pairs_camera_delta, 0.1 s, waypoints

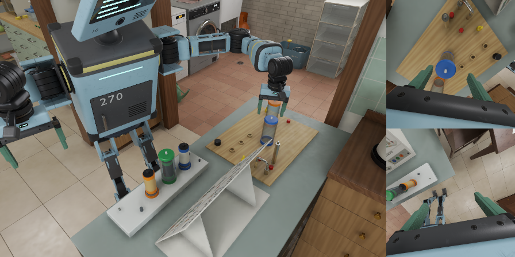R -399 64 676, 2 78 63, -83 37 -43, 110. L 328 -69 1098, 1 78 63, -97 -13 18, 82. Base. Camera 1650, -2 -78 -63

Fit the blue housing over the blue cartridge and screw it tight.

R: position x=+0 y=+0 z=+0 rotation rx=+0.1 ry=+0.0 rz=+0.2 | L: position x=+14 y=-2 z=+7 rotation rx=+0.1 ry=-2.3 rz=-2.7 | base forward=+0 left=+0 turn_left=+0.0
